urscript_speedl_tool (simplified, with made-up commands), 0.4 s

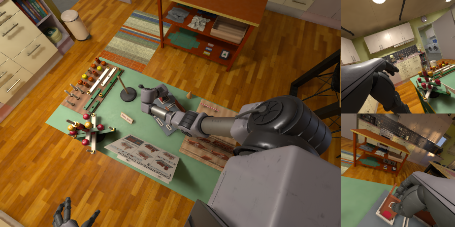R -74 862 489, -9 98 19, 74 -6 67, 11, tips 15 34 124, 22 60 125, 5 59 126, -11 40 66, -27 38 59. L -324 607 -136, -28 82 50, 79 49 -37, 96, tips 15 12 123, 26 -105 124, 5 -106 125, -16 -106 122, -40 -102 103. Base. Head -59 69. Camera 1001, 0 93 36, 100 0 0

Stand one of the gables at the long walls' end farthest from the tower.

right: speedl(in_tool([0.004, 0.011, -0.081, 0.00, -0.01, -0.05]), a=5)
right: rq_move(227)
right: set_thumb([0.000, 0.000, 0.000])
right: set_index([0.000, 0.000, 0.000])
right: set_middle([0.000, 0.000, 0.000])
right: set_ring([0.000, 0.000, 0.000])
right: set_little([0.000, 0.000, 0.000])
left: speedl(in_tool([0.000, 0.000, 0.000, 0.00, 0.00, 0.00]), a=5)
left: rq_move(0)
left: set_thumb([0.000, 0.000, 0.000])
left: set_index([0.000, 0.000, 0.000])
left: set_middle([0.000, 0.000, 0.000])
left: set_ring([0.000, 0.000, 0.000])
left: set_little([0.000, 0.000, 0.000])
set_base([0.000, 0.000, 0.000])
set_head([0.00, 0.00])
